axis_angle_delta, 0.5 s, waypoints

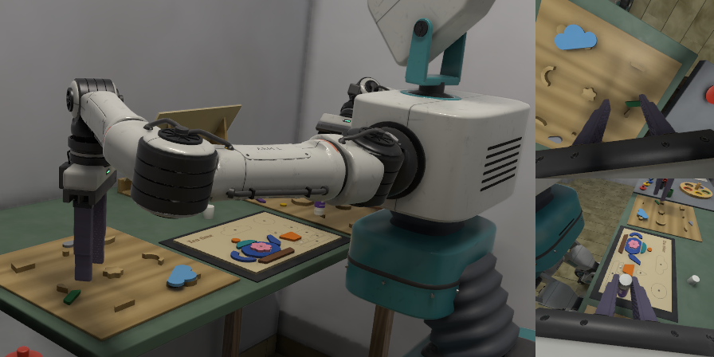R 342 -139 118, -10 72 -69, 99 14 0, 23. L 401 432 57, 0 -1 -100, -59 80 -1, 59. Camera -374 1050 469, 57 -78 -25, -79 -60 9

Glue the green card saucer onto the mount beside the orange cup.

right position: 0.0 0.0 0.0; gripper: 0.0
left position: 0.5 3.0 -1.5; rotation: 0.14 -0.05 -0.99 3.9
